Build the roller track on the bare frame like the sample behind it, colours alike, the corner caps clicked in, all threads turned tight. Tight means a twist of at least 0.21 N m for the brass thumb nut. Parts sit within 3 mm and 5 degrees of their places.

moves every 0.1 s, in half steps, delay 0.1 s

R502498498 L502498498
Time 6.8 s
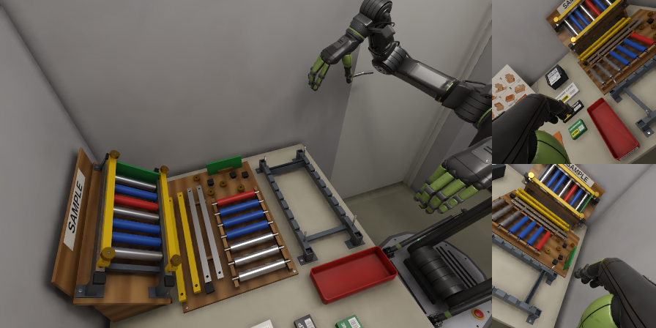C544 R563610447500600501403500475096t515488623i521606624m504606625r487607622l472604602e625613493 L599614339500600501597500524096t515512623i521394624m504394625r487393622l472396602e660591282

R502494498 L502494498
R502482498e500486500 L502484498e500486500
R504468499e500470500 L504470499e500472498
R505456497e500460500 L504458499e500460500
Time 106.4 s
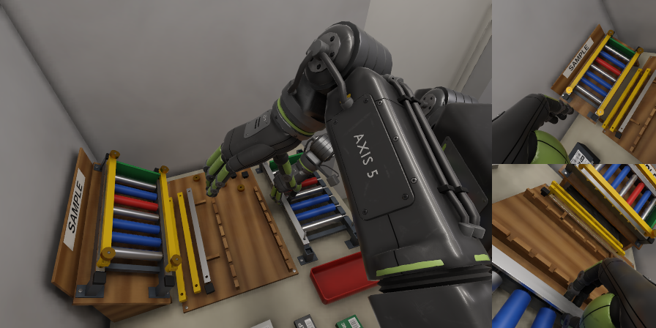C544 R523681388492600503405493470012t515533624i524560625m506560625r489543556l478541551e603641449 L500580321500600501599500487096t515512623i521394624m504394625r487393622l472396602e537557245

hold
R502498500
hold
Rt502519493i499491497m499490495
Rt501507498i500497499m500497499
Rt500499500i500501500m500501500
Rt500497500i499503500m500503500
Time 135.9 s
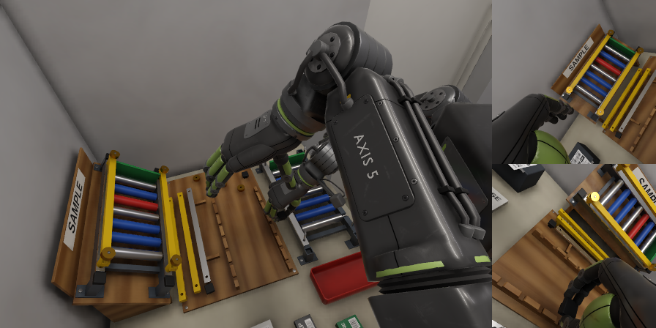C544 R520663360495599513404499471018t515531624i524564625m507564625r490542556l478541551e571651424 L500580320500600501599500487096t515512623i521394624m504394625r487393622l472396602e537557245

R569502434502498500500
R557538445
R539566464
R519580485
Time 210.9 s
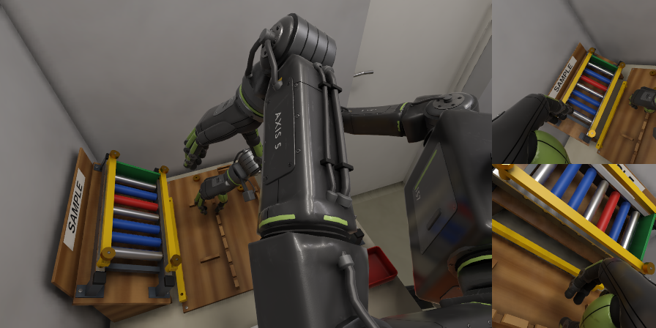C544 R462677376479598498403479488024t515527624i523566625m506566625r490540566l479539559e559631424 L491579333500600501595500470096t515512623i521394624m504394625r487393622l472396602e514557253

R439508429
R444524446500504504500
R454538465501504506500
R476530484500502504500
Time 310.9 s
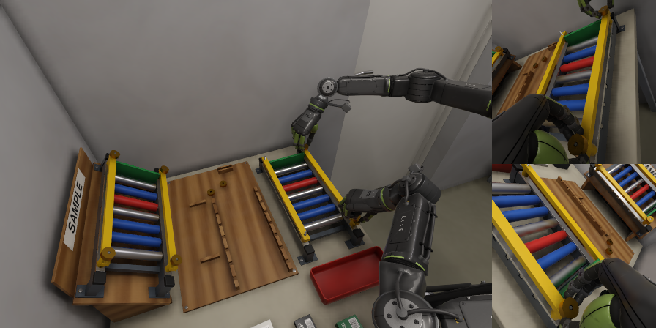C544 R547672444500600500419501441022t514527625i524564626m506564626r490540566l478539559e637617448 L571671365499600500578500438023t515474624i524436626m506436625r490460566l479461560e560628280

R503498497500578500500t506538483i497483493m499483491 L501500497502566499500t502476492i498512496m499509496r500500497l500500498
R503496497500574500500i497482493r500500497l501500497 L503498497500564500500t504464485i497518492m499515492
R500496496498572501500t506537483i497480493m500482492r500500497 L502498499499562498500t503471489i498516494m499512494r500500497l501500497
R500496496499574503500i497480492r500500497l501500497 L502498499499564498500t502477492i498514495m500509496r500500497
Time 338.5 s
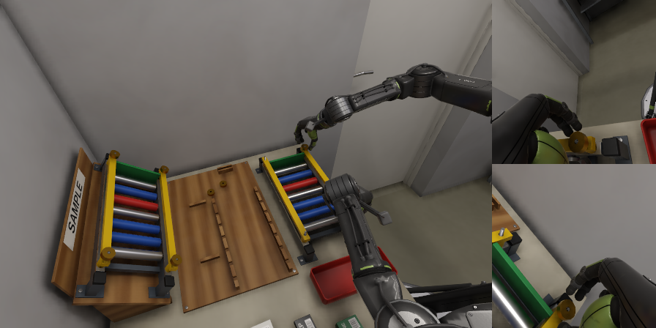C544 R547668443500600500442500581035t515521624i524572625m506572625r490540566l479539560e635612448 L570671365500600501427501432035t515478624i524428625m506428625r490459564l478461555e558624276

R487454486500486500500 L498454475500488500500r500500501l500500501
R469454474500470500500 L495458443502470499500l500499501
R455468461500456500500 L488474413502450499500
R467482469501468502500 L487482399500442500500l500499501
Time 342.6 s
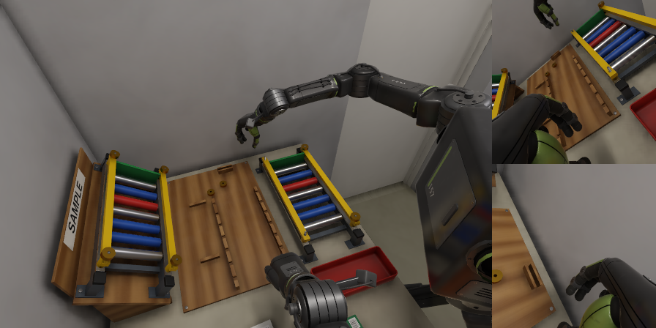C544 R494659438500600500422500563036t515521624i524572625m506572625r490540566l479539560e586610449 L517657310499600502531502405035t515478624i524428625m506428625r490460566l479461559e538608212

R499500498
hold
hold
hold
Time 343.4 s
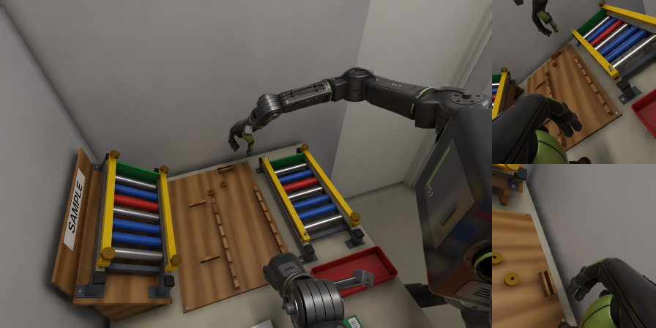C544 R486665433501600500411501546036t515521624i524572625m506572625r490540566l479539560e583612447 L516657310500600502531502405035t515478624i524428625m506428625r490460566l479461559e538609212

R427552442501438502500
R432554444501440502500
R452562460501446502500
R473566477499454503500
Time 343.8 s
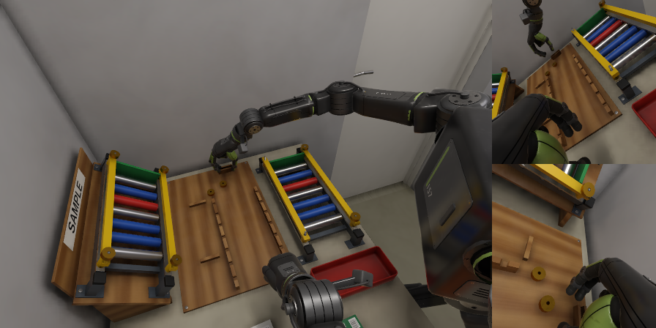C544 R471677421501600500400501503036t515521624i524572625m506572625r490540566l479539560e571617437 L516657310500600502531502405035t515478624i524428625m506428625r490460566l479461559e538608212

R488544492499474503500
hold
R503498501501498502500
hold
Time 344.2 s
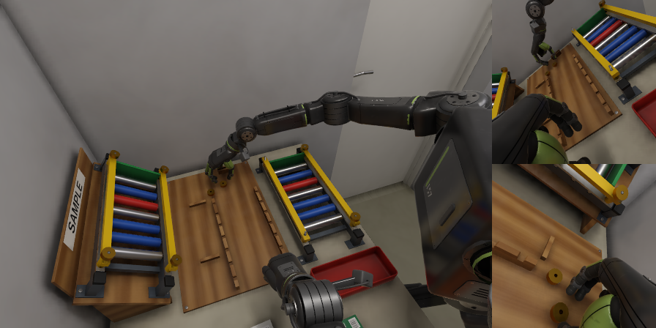C544 R468685419500600500401500487036t515521624i524572625m506572625r490540566l479539560e566622431 L516657310500600502531502405035t515478624i524428625m506428625r490460566l479461559e538608212

hold
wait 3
R502500499
hold
R503498501
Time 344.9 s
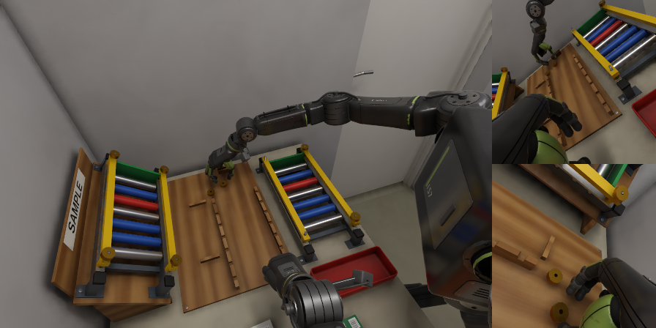C544 R468685419500600500401500486036t515521624i524572625m506572625r490540566l479539560e566622431 L516657310500600502531502405035t515478624i524428625m506428625r490460566l479461559e538608212

hold
hold
R502512499
R504528498
R504532498e493510488
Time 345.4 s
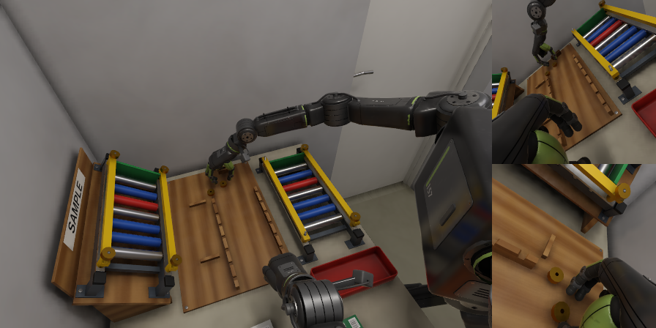C544 R468686419500600500401500486036t515521624i524572625m506572625r490540566l479539560e566623430 L516657310500600502531502405035t515478624i524428625m506428625r490460566l479461559e538608212

R503524501
R503512501
hold
hold
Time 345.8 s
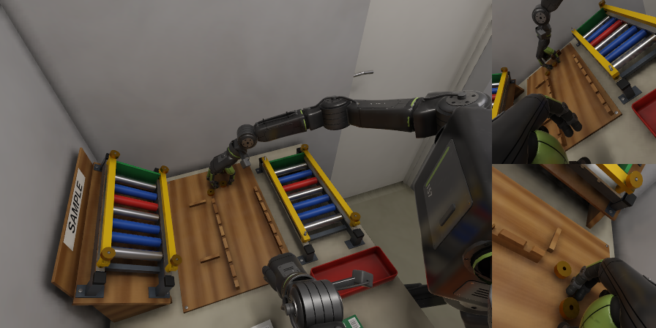C544 R468692419500600500401500486036t515521624i524572625m506572625r490540566l479539560e565625429 L516657310500600502531502405035t515478624i524428625m506428625r490460566l479461559e538608212

Rt500505500i500494500m500495500
Rt500511500i500489500m500489500
Rt500508500i500492500m500492500
Ri500498499m500498499r500500499
Rt501510497i499497498m500498498r500500497l501500498
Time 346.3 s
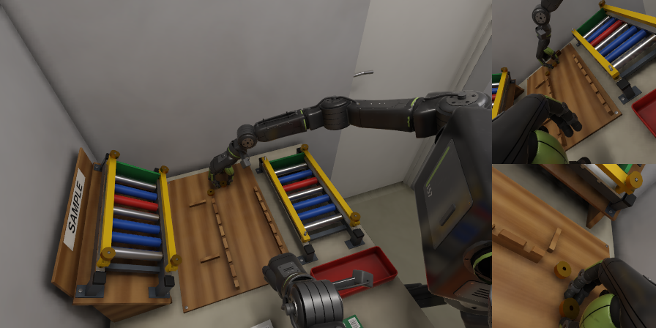C544 R468692419500600500401500486022t515527624i524564626m506565625r490540566l479539560e565625429 L516657310500600502531502405035t515478624i524428625m506428625r490460566l479461559e538608212

Rt502517494i499493497m500495497
R504492498t502516495m500494498r500500497l501500497
R511470491500492500500t501516495i499490497m500491497r500500497l501500497
R525448478500480500500
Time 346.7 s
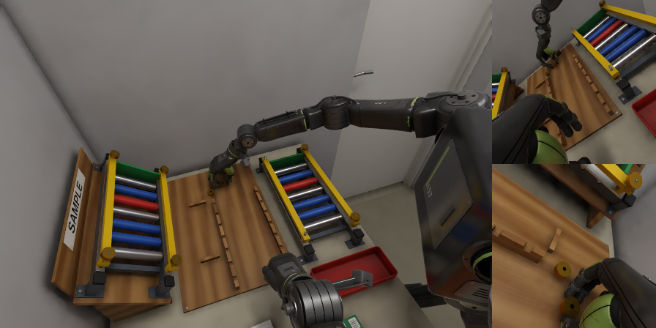C544 R468692419500600500401500486020t515531623i524565625m506565624r490540563l479539557e566625429 L516657310500600502531502405035t515478624i524428625m506428625r490460566l479461559e538608212

R548450455500458500500t501516495i498490497r500500497l500500498
R567464434500436500500t502518495m499491497r500500497l500500498
R576472423499426498500l500500498
R578472423499424498500r500501497l500501498
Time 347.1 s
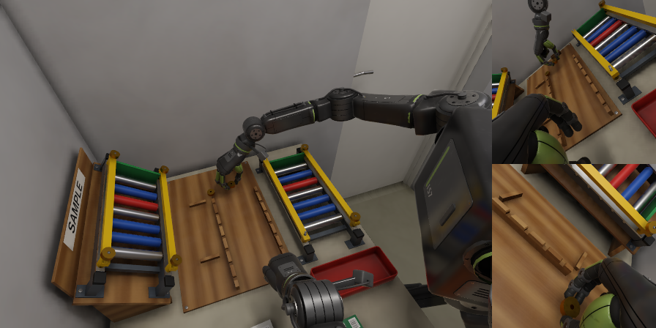C544 R480682408500600501413500451019t515530624i524565625m506565625r490540559l479539554e572622436 L516657310500600502531502405035t515478624i524428625m506428625r490460566l479461559e538608212

R578472423499424498500t502518494i498490497e511494510
R577472421499424498500
R577472421497424499500r500501499l500501499
R577474421497424499500
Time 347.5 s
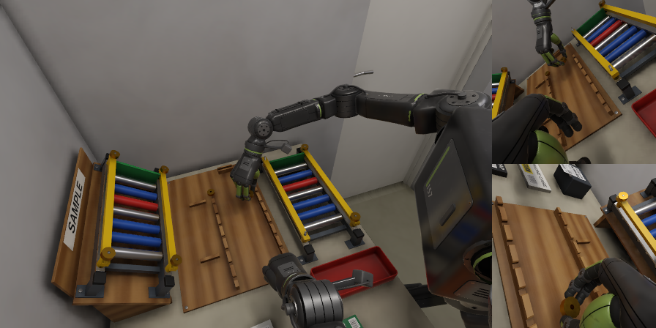C544 R496676391500600501453501412019t515530624i524565625m506565625r490541557l479540552e575621439 L516657310500600502531502405035t515478624i524428625m506428625r490460566l479461559e538609212

R577472421499424498500
R577472421499424498500r499502499l500501499e474496481
R577472421499424498500e468492477
R578472423499424498500e463492470
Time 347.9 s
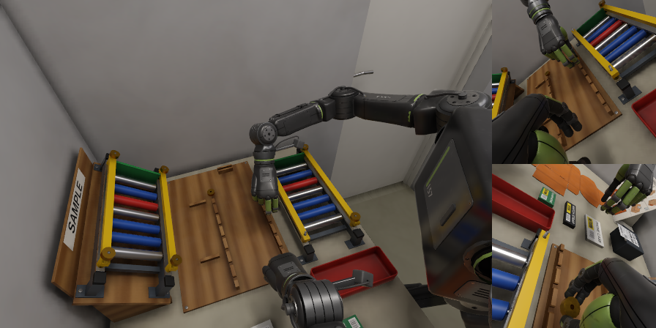C544 R513671374500600500509500400019t515530624i524565625m506565625r490542556l478541551e572622437 L516657310500600502531502405035t515478624i524428625m506428625r490460566l479461559e538608212

R578472423499424498500e460496463
R576476423499426498500e454498455
R565492434499436498500e458502455
R550506450500448500500
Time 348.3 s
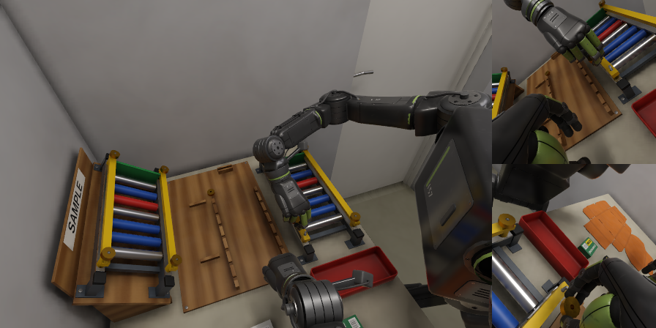C544 R529665358500600500561500420019t515531624i524565625m506565625r490543556l478542551e564620429 L516657310500600502531502405035t515478624i524428625m506428625r490460566l479461559e538608212

R529506472500470500500
R512502493
hold
hold
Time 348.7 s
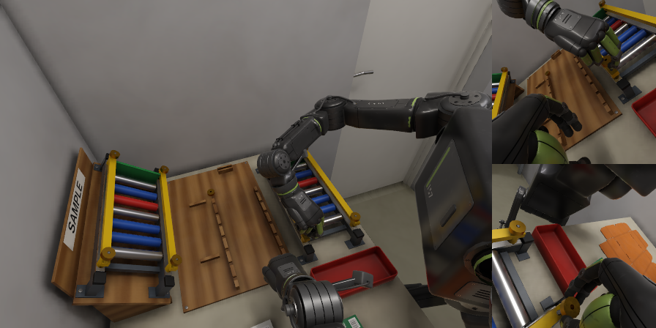C544 R534667353500600500574500433019t515531624i524565625m506565625r490543556l478542551e560621424 L516657310500600502531502405035t515478624i524428625m506428625r490460566l479461559e537609212

hold
hold
R502502499501500502500
R502504499502500504500
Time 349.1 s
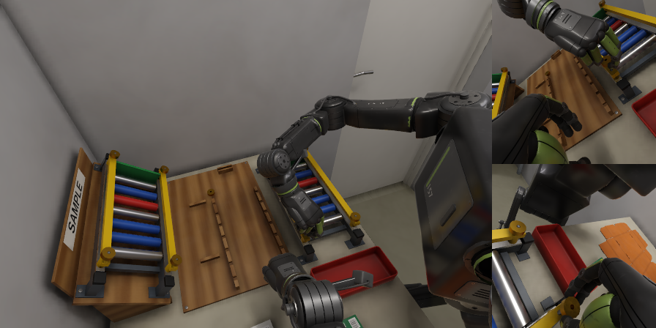C544 R534667353500600500574500433019t515531624i524565625m506565625r490543556l478542551e560621424 L516657310500600502531502405035t515478624i524428625m506428625r490460566l479461559e538608212

R503508501502500504500
R503510503
R501508502
R501502502
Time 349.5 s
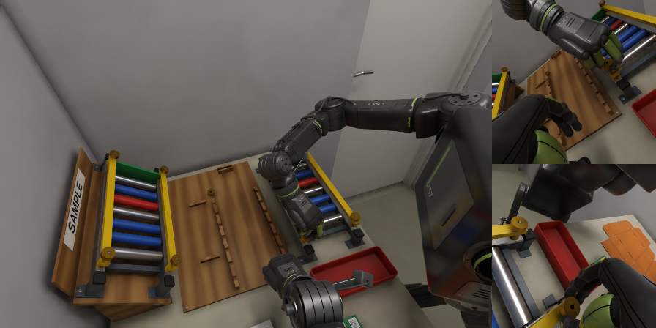C544 R534669353498600501574502433019t515531624i524565625m506565625r490543556l478542551e560622424 L516657310500600502531502405035t515478624i524428625m506428625r490460566l479461559e538608212

hold
hold
R503502501
R503508501500502500500
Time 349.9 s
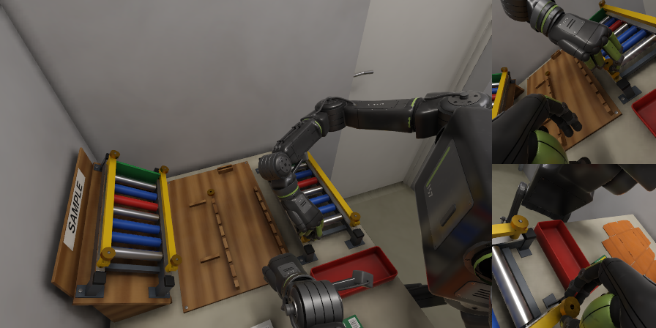C544 R534670353498600501574502433019t515531624i524565625m506565625r490543556l478542551e560622424 L516657310500600502531502405035t515478624i524428625m506428625r490460566l479461559e538609212

R503508501500512500500
R503504501500526500500
R503502501500556500500
R503500501501586502500
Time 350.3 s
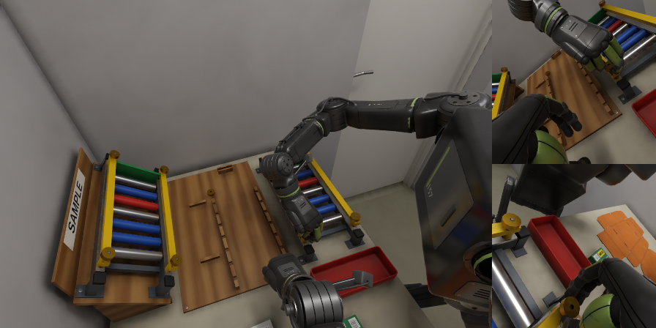C544 R534671353499600502563502422019t515530624i524565625m505564625r490543556l478542551e562624425 L516657310500600502531502405035t515478624i524428625m506428625r490460566l479461559e538609212

R503498503501598502500
R503500503498598501500e557498550
R503500501498598501500
R504498500500596500500e546524521
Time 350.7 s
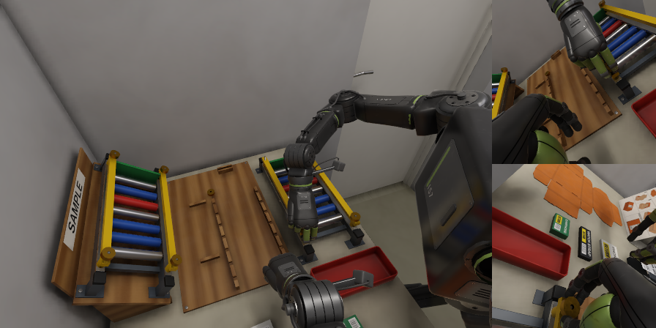C544 R534671353500600503495503400019t515531624i524565625m505564625r490543556l478542551e574625437 L516657310500600502531502405035t515478624i524428625m506428625r490460566l479461559e538609212

R504498500500594500500
R504500500500596500500e524542494
R504500498500598500500
R504498498500598500500
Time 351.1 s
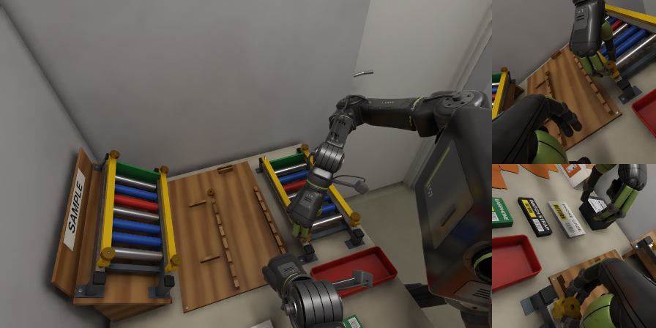C544 R534671353501600502430502428019t514531624i524565625m505564625r490543556l478542551e582631439 L516657310500600502531502405035t515478624i524428625m506428625r490460566l479461559e537609212

R504498498502600499500
R504498498502600499500e459548431
R504498498500590500500
R504498498502572499500
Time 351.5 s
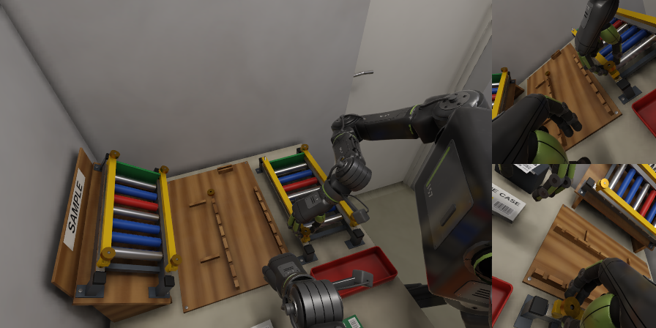C544 R534671353502600500400502494019t513531624i524564625m505564625r490543556l478542551e578642428 L516657310500600502531502405035t515478624i524428625m506428625r490460566l479461559e537609212

R504498498502544499500
R504498498502518499500
hold
hold
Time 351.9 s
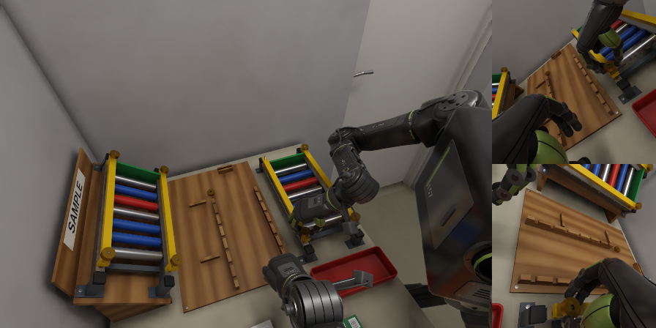C544 R534671352502600499402502522019t513531624i524564625m505565625r490543556l478542551e574647419 L516657310500600502531502405035t515478624i524428625m506428625r490460566l479461559e537609212

Rt503511497i499494499m500495498
Rt500502500i500499500m500499500
Rt500498500i500502500m500502500
Rt500496500i500504500m500503500
Rt501493500i500506500m500505500r500499501l500499501
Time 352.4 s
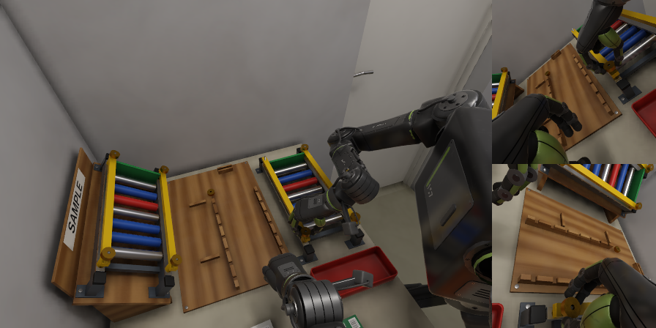C544 R534671352502600499402502522022t513529624i524566625m505567625r490543556l478542551e573647418 L516657310500600502531502405035t515478624i524428625m506428625r490460566l479461559e537609212

Ri500506500m501506500r500499502
Rt502496500i500503500r500498506l501498505
Rm501501500r500499504l501499504
R502498504l501498504
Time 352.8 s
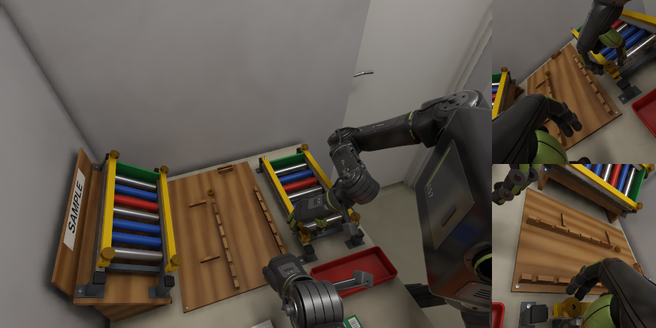C544 R534671352502600500402502521035t514523624i524572625m506573625r490541560l478540554e573647418 L516657310500600502531502405035t515478624i524428625m506428625r490460566l479461559e538609212

Rr500498503l501499503
R498490505r500498503
R490470511r500499503e485480505
R473464523l500500502
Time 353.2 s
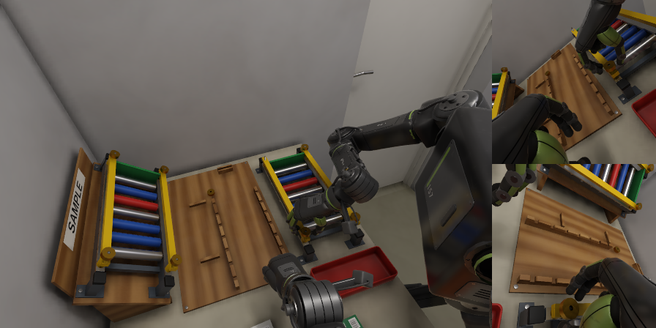C544 R534670353502600500402502521034t515523624i524572625m506572625r490539563l479539557e573647418 L516657310500600502531502405035t515478624i524428625m506428625r490460566l479461559e537609212

R448484540r500501502
R429504557
R423510564
R422510562
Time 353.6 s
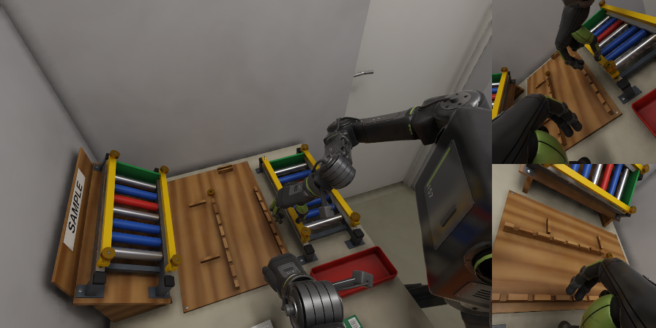C544 R521668362503600500402503521034t515523624i524572625m506572625r490540565l479539559e573642424 L516657310500600502531502405035t515478624i524428625m506428625r490460566l479461559e537609212

R422510560e504476524
R422510560
R422510562
R422510562500500504500
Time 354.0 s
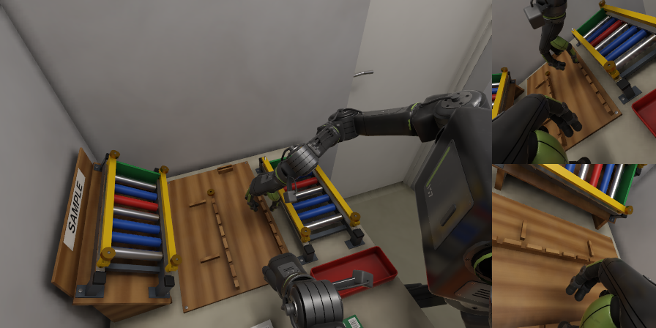C544 R505670374503600500402503521034t515523624i524572625m506572625r490540566l479539559e574637429 L516657310500600502531502405035t515478624i524428625m506428625r490460566l479461559e537609212

R422510560
R422510560
R422510560e476482491
R422510560e472480486
